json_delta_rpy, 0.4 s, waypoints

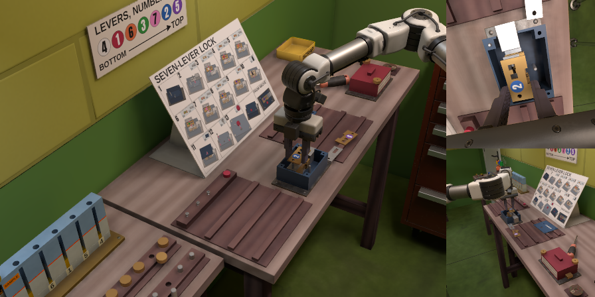R 666 128 62, -1 0 -100, -99 -11 1, 33. Base. Camera 107 1068 882, 52 -61 -59, -78 -63 -4

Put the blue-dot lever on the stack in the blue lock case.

{"arm": {"position": {"x": 0.6, "y": 0.4, "z": -2.7}, "rotation": {"roll": 0.1, "pitch": -0.1, "yaw": -0.2}, "grip": 0.00}}
